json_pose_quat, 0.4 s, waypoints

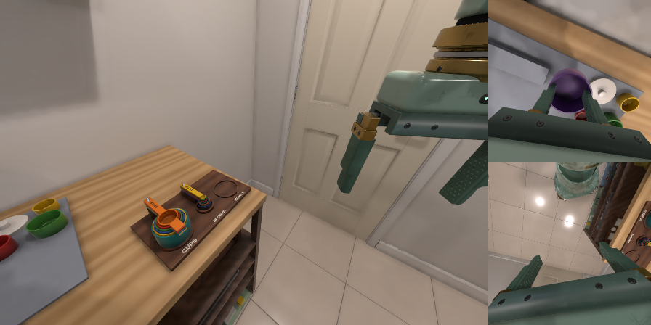R 383 -149 278, 0 0 -100, 0 100 0, 110. L 296 754 94, 0 -1 -100, 93 -37 0, 51. Base. Camera 207 14 412, 82 13 -55, 15 -99 0
{"right": {"position": [0.383, -0.149, 0.278], "rotation": [0.001, 0.000, -1.000, 0.000], "gripper": 0.110}, "left": {"position": [0.296, 0.754, 0.094], "rotation": [0.003, 0.827, 0.562, -0.001], "gripper": 0.051}, "base": [0.000, 0.000, 0.000]}

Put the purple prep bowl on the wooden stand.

{"right": {"position": [0.384, -0.150, 0.277]}, "left": {"position": [0.309, 0.727, 0.131], "rotation": [0.002, 0.827, 0.562, 0.003], "gripper": 0.054}}
